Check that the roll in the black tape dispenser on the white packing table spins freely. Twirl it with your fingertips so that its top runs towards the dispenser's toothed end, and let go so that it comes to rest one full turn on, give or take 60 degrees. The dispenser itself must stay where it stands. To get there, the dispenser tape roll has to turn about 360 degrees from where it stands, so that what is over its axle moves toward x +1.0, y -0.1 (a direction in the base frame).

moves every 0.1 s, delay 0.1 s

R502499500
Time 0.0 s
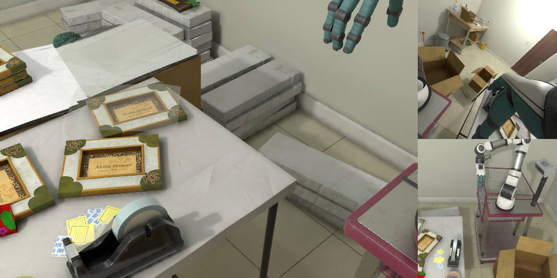C539 R559575402500600500424500435096t515488623i521606624m504606625r487607622e656509372

Rt507504501i500503499m500501500
Rt537527501i501509496m500509499r500504499
Rt558557487i503525486m500522495r499513495
Rt550581467i505530479m500538483r497528485
Rt509587453i504527478m500535479r496531480
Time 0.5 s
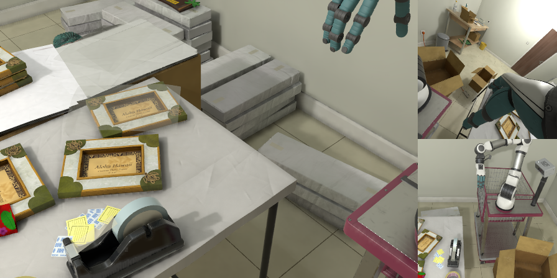C539 R559575403500600500424500435088t553513623i522615620m504617624r487612620e656509372

Rt485560464i503516485r496521484
Rt480530482i501505495
Rt488509496i499499501m501500500
Rt495494506i493474520m500478515r500489509
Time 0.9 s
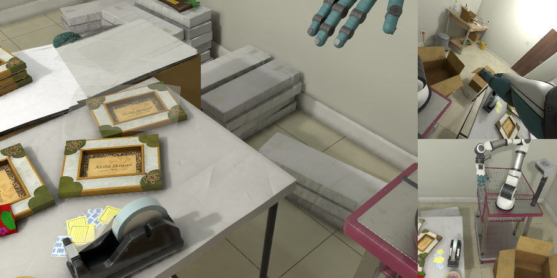C539 R559575403500600500424500435033t563599577i526641600m504651604r483642601e656509372

Rt492479512i491442527m500424517r502450521
Rt483465510i493421519m501400482r506410500
Rt471457500i497439506m502423454r507415460
Rt472464493i500467497m502468456r505452447
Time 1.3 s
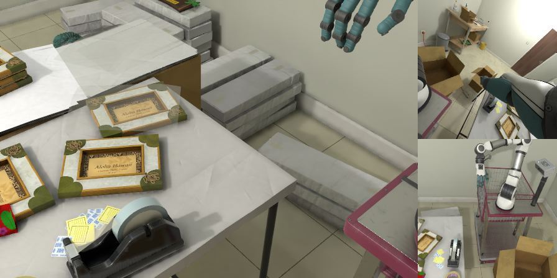C539 R559575403500600500424500435000t550581588i517585628m504575619r485588620e656509372

Rt481477494
Rt491490496i500496499m500499494
Rt497498498i500497499m500500498r500500497
R495504502499504501500t499500498i500498499
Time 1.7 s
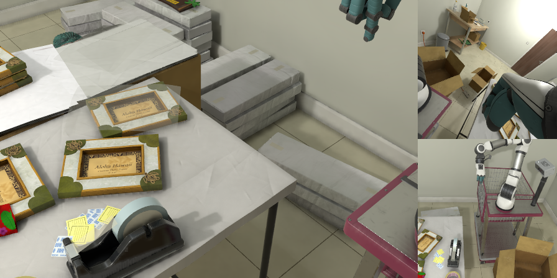C539 R559575403500600500424500435000t523545583i517550625m506543575r490540568e656509372

R484513506498509501500t499500499r500500499
R473522510496515501500
R465528511496519501500
R462531510495521502500
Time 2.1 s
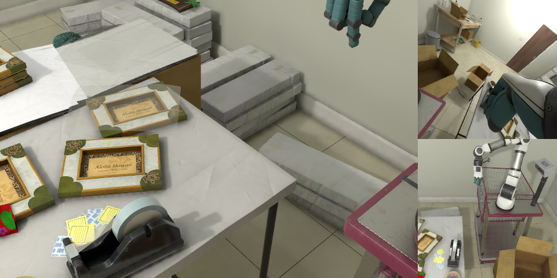C539 R552581405499600497417497445000t522545581i517548624m506543574r490540566e650506374

R459533508495522502500
R460532506495522502500
R459533504496522502500
R460532502496522503500e461494521
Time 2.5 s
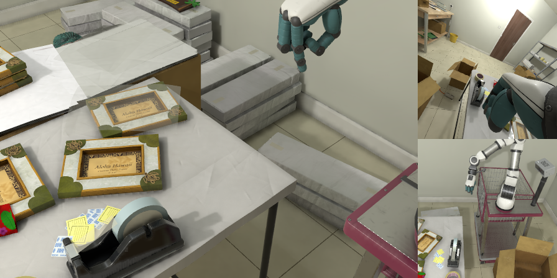C539 R535594408496599490404493472000t521545581i517548624m506543574r490540566e634500379

R464529500496520503500e466498524
R466527499496519502500e476506535
R465528498496519502500e485516554
R465529496496520502500
